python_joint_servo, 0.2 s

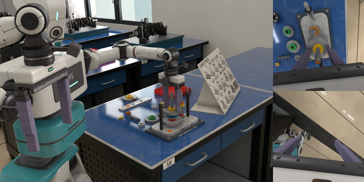R joints -3 121 33 101 -52 108 -152, 333 -385 397, 0 0 -100, 0 -100 0, 128. L joints 69 79 -67 103 -93 93 83, 408 443 117, 0 0 -100, 87 -50 0, 61. Torso joints 357. Base. Camera 769 -944 731, -34 88 -34, 94 34 -6
right.servo_j([-0.052, 2.119, 0.571, 1.761, -0.901, 1.887, -2.662])
right.gripper.move(0.128)
left.servo_j([1.207, 1.383, -1.177, 1.801, -1.628, 1.620, 1.454])
left.gripper.move(0.061)
torso.move(0.357)
base.move(0.000, 0.000, 0.000)

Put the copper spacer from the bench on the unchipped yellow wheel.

right.servo_j([-0.053, 2.120, 0.571, 1.760, -0.901, 1.887, -2.662])
